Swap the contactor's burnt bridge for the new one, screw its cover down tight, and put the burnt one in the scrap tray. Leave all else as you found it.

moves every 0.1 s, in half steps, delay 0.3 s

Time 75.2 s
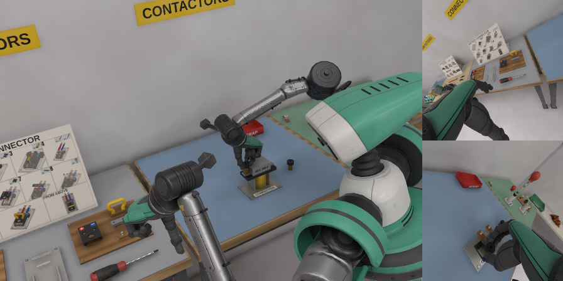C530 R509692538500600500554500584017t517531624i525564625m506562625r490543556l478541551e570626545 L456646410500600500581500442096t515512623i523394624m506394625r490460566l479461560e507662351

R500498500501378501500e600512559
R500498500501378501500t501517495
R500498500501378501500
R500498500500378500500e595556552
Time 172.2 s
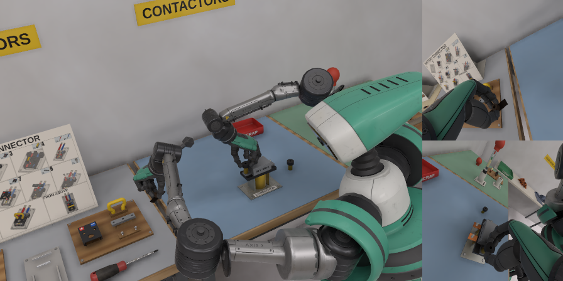C530 R509691538500600501598500520018t517530624i524563625m506563625r490542556l478542551e565629543 L437691504500600500577500436008t515465624i523442625m506444625r490457556l478458551e477651406

R503500497499616501500
R501500499499618501500
R501500499497618503500e578496560
R501500499499618504500e597504568
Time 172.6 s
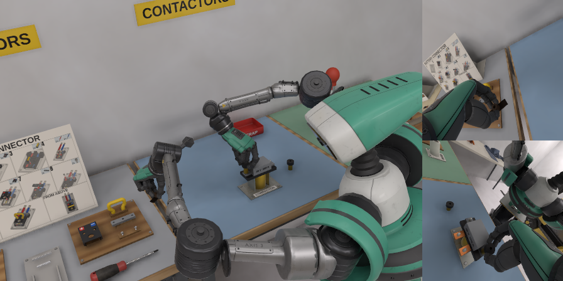C530 R509691538501600501583500444019t516528624i524562625m506562625r490543556l478542551e566633547 L437691505500600500577500436008t515465624i523442625m506444625r490457556l478458551e477652406

R501500499500618503500e607506564
R501500499500618503500t502516496i499496499m499496498e612502552
R501498499500618503500e613502541
R501500499499618504500e608510534
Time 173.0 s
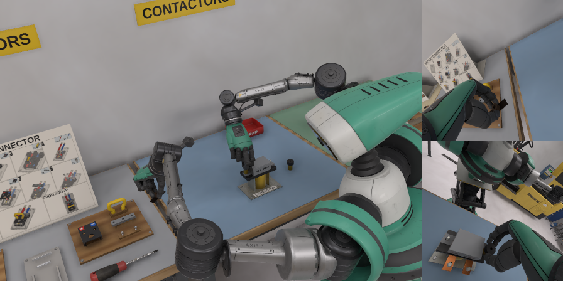C530 R509691538501600501517501401019t513529624i524561625m507563625r490543556l478542551e580632557 L437691504500600500577500436008t515465624i523442625m506444625r490457556l478458551e477652406

R500498500499616504500t503513496i499496499e597504520
R499498499499592504500t501505499i500498500m500498500e571494507
R499498499500560503500t500499500i500500499m500499500e542492501
R499498499500530503500t499498500i500501500m500501500
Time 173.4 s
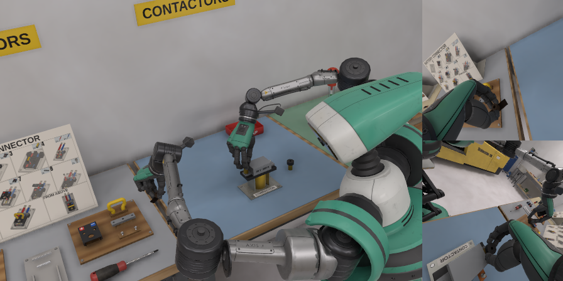C530 R510692538502600500440501420018t513530624i524562625m506564625r490543556l478542551e600633566 L437691504500600500577500436008t515465624i523442625m506444625r490457556l478458551e477652406

Rt500498500i500502500m500502500
Rt500498500i500502500m500502500
R500498500500500500500t500496500i500505500m500504500
Rt501496500i500506500r500500503l500499501
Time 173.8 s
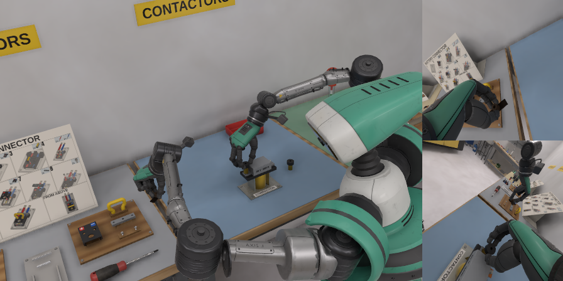C530 R509691538500600500415500448022t513527624i524563625m506565625r490543556l478542551e610632566 L437691504500600500577500436008t515465624i523442625m506444625r490457556l478458551e477651406

Rr500499504l501497504
Rt502499500i499502500m501501500r500496505l501498506
R501500499500484500500r500498505l500499505
R501498499501444499500r500500504l500500504
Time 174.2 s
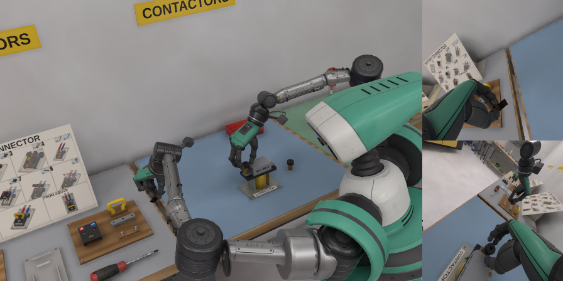C530 R509691538500600500415500448030t513524624i524568625m506569625r490543557l478542552e610632566 L437691504500600500577500436008t515465624i523442625m506444625r490457556l478458551e477652406

R501498501501406499500r500501503l500500502
R499498501500388500500r500500502
R499498499500384500500l500499501
R500498497500384500500r500499501
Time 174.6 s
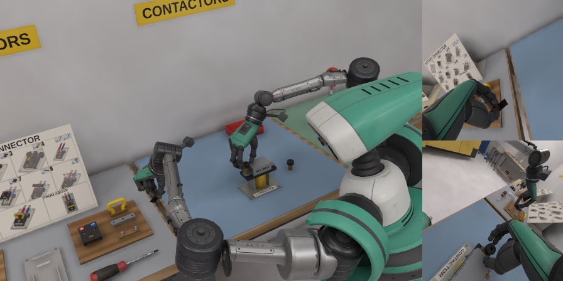C530 R510691538501600501429501429032t515523624i524570625m507570625r490541564l478540558e608634567 L437691504500600500577500436008t515465624i523442625m506444625r490457556l478458551e477651406

R500498497499384499500r500500501
R501500499500384497500
R501502499501384499500e406506449
R501500499501384499500
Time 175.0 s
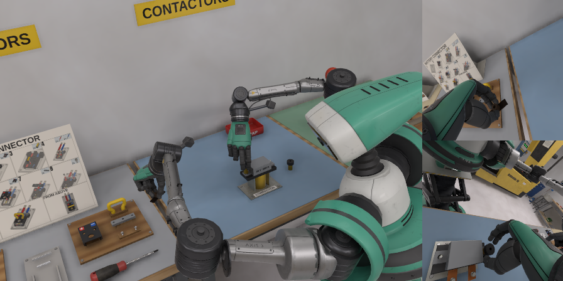C530 R509691538499600501491501400032t515523624i523570625m507570625r490540565l478539560e590642566 L437691504500600500577500436008t515465624i523442625m506444625r490457556l478458551e477651406

R500500497503386500500e432472438
R500500497503388500500e446434422
R500498500504388499500e464420418
R501498501504388499500e478438435
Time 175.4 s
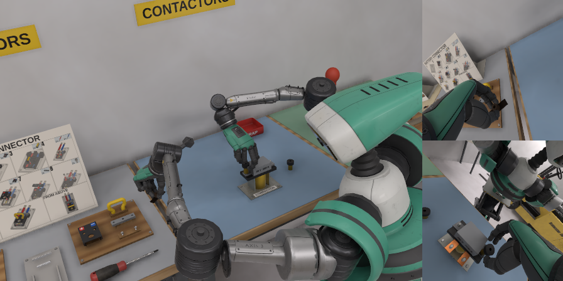C530 R509691538500600499572499431032t515523624i523570625m507570625r490540566l478539560e572644558 L437691504500600500577500436008t515465624i523442625m506444625r490457556l478458551e477652406

R501498501503386500500
R501498501501384501500e513464485
R500498500500384500500
R500498500501386499500
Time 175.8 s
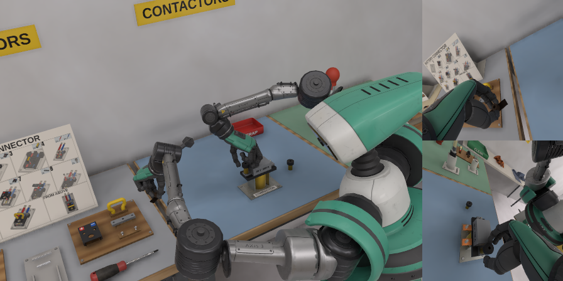C530 R509691538500600500600500491032t515523624i523570625m507570625r490540566l478539560e564632544 L437691504500600500577500436008t515465624i523442625m506444625r490457556l478458551e477652406

R500498500503386500500e545468518
R500498500501386501500
R501496499500384500500
R503500500500386500500e574490545
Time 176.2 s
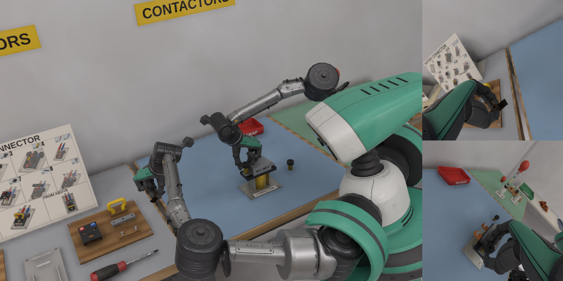C530 R509691538500600500570500572032t515523624i523570625m507570625r490540566l478539560e568626543 L437691504500600500577500436008t515465624i523442625m506444625r490457556l478458551e477652406

R501500501500386500500t500504500i500497500m500496500
R501502501501386499500t500505500i500496500m500495500
R500500500503398500500t500505500i500496500m500495500e581520552
R501500499501438501500t500505500i500496500m500495500
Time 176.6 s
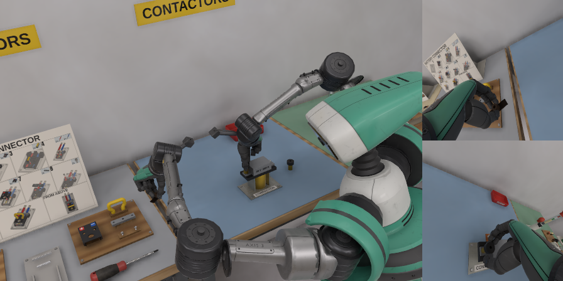C530 R509691538500600500507500600032t515523624i523570625m507570625r490540566l478539560e581621550 L437691504500600500577500436008t515465624i523442625m506444625r490457556l478458551e477651406

Rt500504500i500496500m500499500
Rt500499500i500498500
Rt500506498i500497499m499495498r500500499l501500499
Rt501515495i499493498m499490496r500500497l501501498
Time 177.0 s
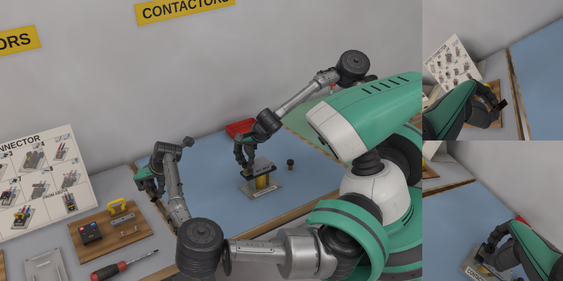C530 R509691538500600501443499582022t515529625i524565625m507565626r490540566l478539560e596624559 L437690505500600500577500436008t515465624i523442625m506444625r490457556l478458551e477651406

R503500500500534500500t502524491i498489496m499486494l501500497
R500500500499578501500t501518494i499492497m500489496r500500497l501500497
R499500499500610500500t501514496i499493498m500492497r500500497e412478441
R500500500499620499500t501515496r500500497l501500497
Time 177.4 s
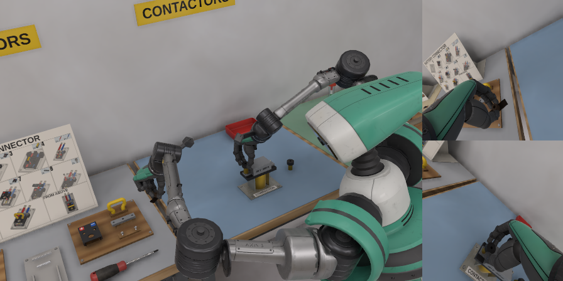C530 R509691538500600500444500583019t515531624i524564625m506565625r490540564l479539558e596624559 L437691504500600500577500436008t515465624i523442625m506444625r490457556l478458551e477651406

R501500499499622499500t502517494i498492498m500490496r500500497
R501500499499622499500t502520493i498490497m500489496r500500497l500500498
R503500497500622500500t502521492m500488495r500501497l500501498e435522462
R504500499500620500500
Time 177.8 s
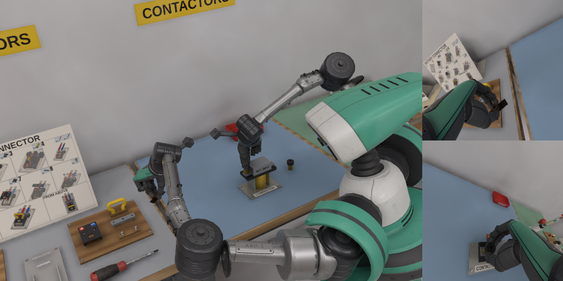C530 R509691538500600500515500599018t515531624i524564625m506564625r491540561l480539555e582621550 L437691504500600500577500436008t515465624i523442625m506444625r490457556l478458551e477652406

R504500499500620500500r499501498l500501499
R504500499499620499500r499501499l500501499
R504500499499620501500e483526505
R504500499499620501500
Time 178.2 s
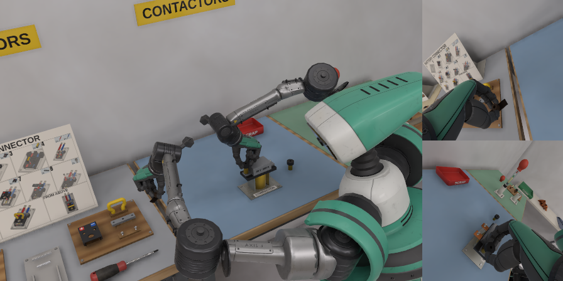C530 R509691538500600500584500555018t516531624i524564625m507563625r491541558l479540552e568626543 L437691504500600500577500436008t515465624i523442625m506444625r490457556l478458551e477652406

R504500499499622501500t501523492m499491496r500501499l500501499
R504500499499622501500
R503498497499622501500e553494546
R503498497499622501500e571494556
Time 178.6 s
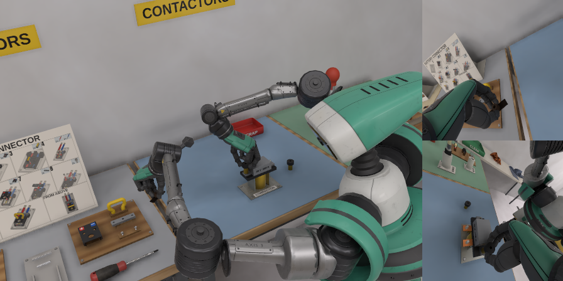C530 R509691538500600501599500485018t516530624i524563625m507562625r490542557l479541552e564631543 L437691505500600500577500436008t515465624i523442625m506444625r490457556l478458551e477651406

R503498497499622501500e588504568
R503498497499622501500
R503498497500622503500e612502558
R503498497500620503500e617502548
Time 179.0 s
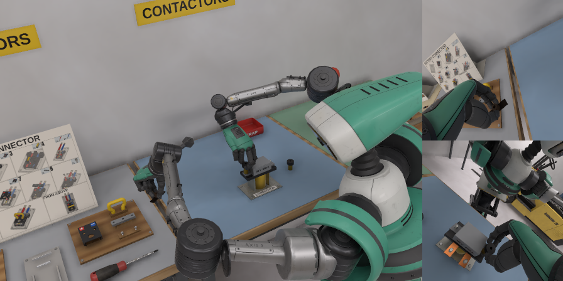C530 R509692538501600501546500411017t514530624i524562625m506562625r490542556l478542551e573632552 L437691504500600500577500436008t515465624i523442625m506444625r490457556l478458551e477652406

R501496496499588504500t505523492r500501500
R500496497499544504500
hold
Rt508523492
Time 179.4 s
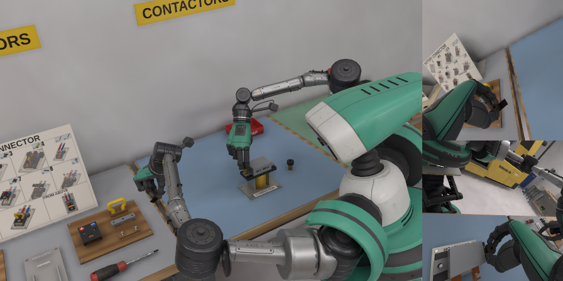C530 R510692538502600500467501406017t512530624i524562624m506563625r490542556l478542551e593633563 L437691504500600500577500436008t515465624i523442625m506444625r490457556l478458551e477652406

hold
R500496497503508503500e511506506
R500498497501536501500e535512513
R501498499500554503500e546516516
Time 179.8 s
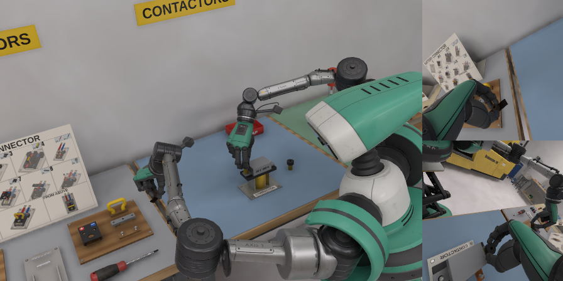C530 R509692538501600499457500410017t513530624i524562624m506563625r490543556l478542551e598632565 L437691504500600500577500436008t515465624i523442625m506444625r490457556l478458551e477651406

R501496499500540503500
R500496497501516504500
hold
hold
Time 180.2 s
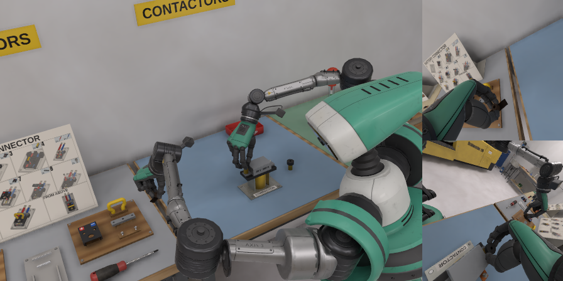C530 R510692538501600499437500423017t513530624i524562625m506563625r490543556l478542551e603634567 L437691504500600500577500436008t515465624i523442625m506444625r490457556l478458551e477651406

R500496497501500501500t507521493i498493498m500490497
Rt503510498i499497499m500496499
Rt500499500i501500500m500500499
Ri500501500m500501500
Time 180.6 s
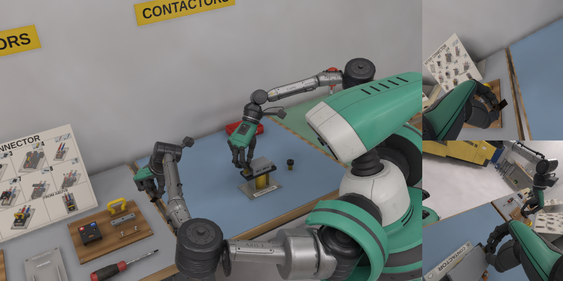C530 R510692538501600499434500425017t513530624i524562625m506563625r490543556l478542551e605634567 L437691504500600500577500436008t515465624i523442625m506444625r490457556l478458551e477652406

Rt500499500i500502500m500502500
Rt500499500i500503500m500503500
Rt501497500i500504500m500504500
Rt502496500i500505500m500504500r500498503l500498504
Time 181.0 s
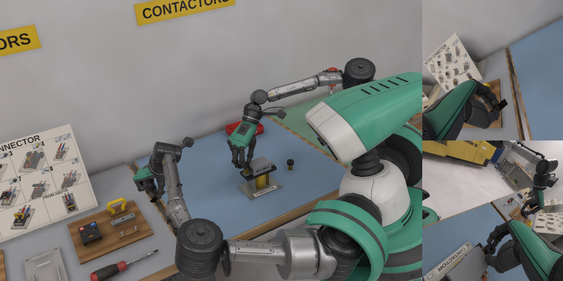C530 R509691538501600500434500425021t512527624i524563625m506564625r490543556l478542551e605634567 L437691504500600500577500436008t515465624i523442625m506444625r490457556l478458551e477652406

Rm500503500r500497504l500499503
Rr500498506l501498506
Ri500502501l501499504
Rt501500500l500500503
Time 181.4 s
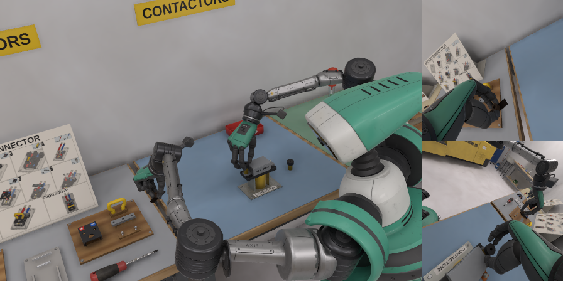C530 R509691538500600500434500425030t514524624i524568625m506569625r490542558l478540553e605634567 L437691504500600500577500436008t515465624i523442625m506444625r490457556l478458551e477652406

R500498500r500500502l500500502
R500498500500468500500r500500502l500500502
R500496500501426499500r500500502
R500498500501396499500r500500502
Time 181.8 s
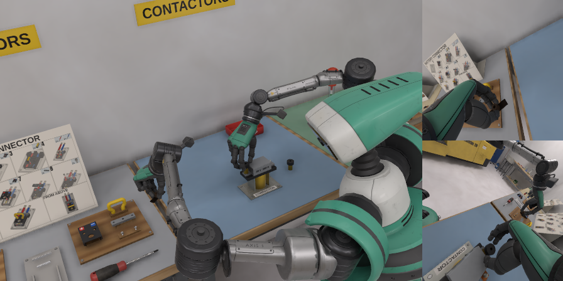C530 R509691538500600500434500425032t515523624i524571626m506570625r490540563l478540557e605634567 L437691504500600500577500436008t515465624i523442625m506444625r490457556l478458551e477652406

R499498499500386500500
R500500497500384500500
R501500499500386500500
R501500499501386499500e406506449
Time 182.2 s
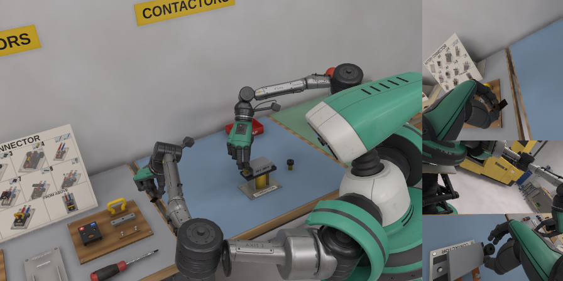C530 R509691538500600501480501402032t515523624i524571626m506570625r490540566l478539559e595638567 L437691504500600500577500436008t515465624i523442625m506444625r490457556l478458551e477652406

R501502499501386499500i500498500m500499500
R500502497501384499500t500504500i500494500m500495500e427492442
R500504497501386499500e441462431
R500502500503416497500t500504500i500494499m500495500e468448439
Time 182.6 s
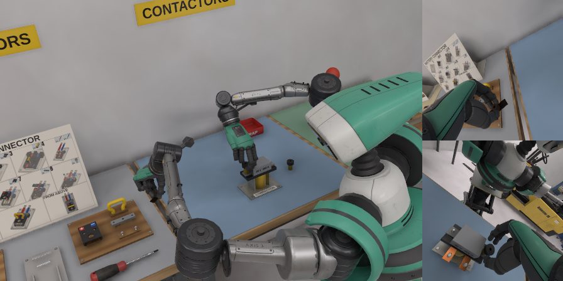C530 R509691538499600500555500417032t515523624i524571626m506570625r490540566l478539559e577642560 L437691504500600500577500436008t515465624i523442625m506444625r490457556l478458551e477652406

R501500501504460499500t500499500i500495500m500495500
Rt500503499i499498499m500499499
R501498501t501511497i499495498m500497498r500500498l500500498
Rt501517495i499492497m500495497r500500497l501500497
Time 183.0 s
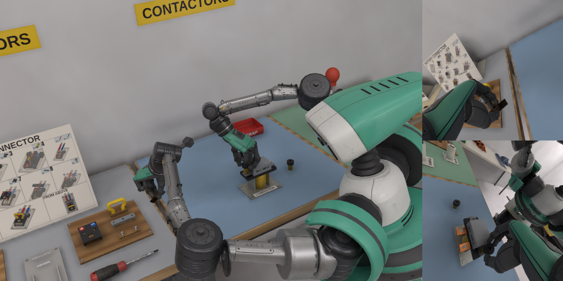C530 R509691538500600499595499468023t515526624i524564625m506564625r490540566l478539559e565636548 L437691504500600500577500436008t515465624i523442625m506444625r490457556l478458551e477651406

R501498499500506500500t502516496r500500497
R501498499500528500500t502516496i499491498r500500497l501501498
R501498499500548500500t502516496m500495499r500500497l500500498
R503498500500558500500t503518495i498490497r500500497l500500498
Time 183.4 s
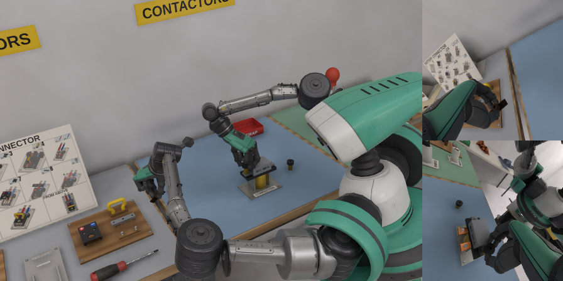C530 R509692538500600500595500469019t515528623i524562625m506562624r490540564l479539558e565635547 L437691504500600500577500436008t515465624i523442625m506444625r490457556l478458551e477652406

R503498500500554500500t505521494i497489497m500494498r500500497l500500498
R501498499500534500500t507522493i497489496m500493497r500501497l500501498
R501498499t509522493l500501498
Rt510522493r500501498l500501498
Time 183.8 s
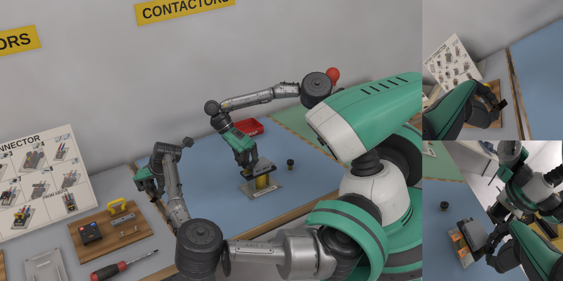C530 R509691538500600500581500441017t511529623i524561625m506561624r490540560l479540554e567636549 L437691504500600500577500436008t515465624i523442625m506444625r490457556l478458551e477652406

hold
R501498499500504500500
R503498500500534500500t511522493m499493497r499501499l500501499e520492512
R503498500500574503500
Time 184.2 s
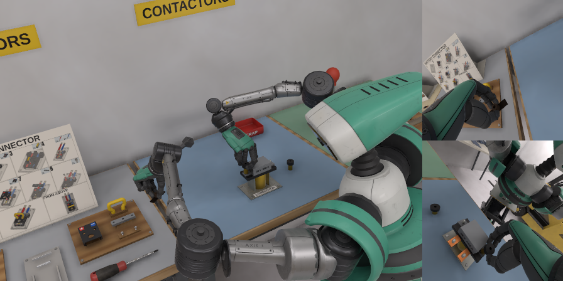C530 R509691538501600500575500434017t511529624i524561625m507560624r491541557l478541552e569636551 L437691504500600500577500436008t515465624i523442625m506444625r490457556l478458551e477652406

R503498500499574501500
R501498499499542501500
R500498497
Rt510523492i498491497m500491496r500501500
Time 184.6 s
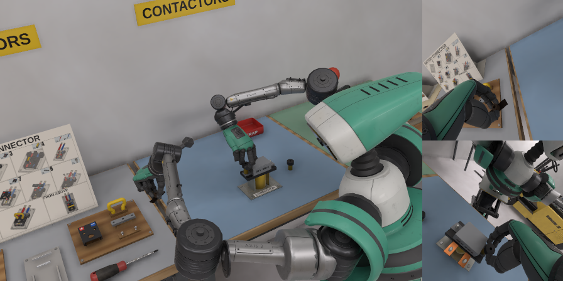C530 R509692538500600501551501414018t513528624i524561625m506561624r490542556l478542551e573634554 L437691504500600500577500436008t515465624i523442625m506444625r490457556l478458551e477652406

hold
Rt506516496i499494498m500494498
Rt501504499i500498499m499499499r500499500
Rt499499500i500501500m500501500
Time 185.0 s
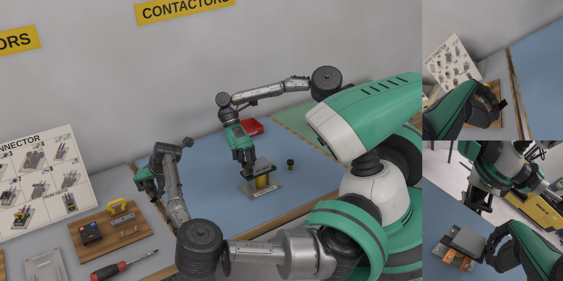C530 R509692538500600500543500410018t514528624i524560625m506561624r490542556l478542551e576634556 L437691504500600500577500436008t515465624i523442625m506444625r490457556l478458551e477652406

Rt500499500m500501500
Rt500499500i499502500m500502500
R500498500t500498500i500503500m500503500
Rt501496500i500507500m500506501r500499502l500499501
Rt502497500m500506501r500499506l501497503
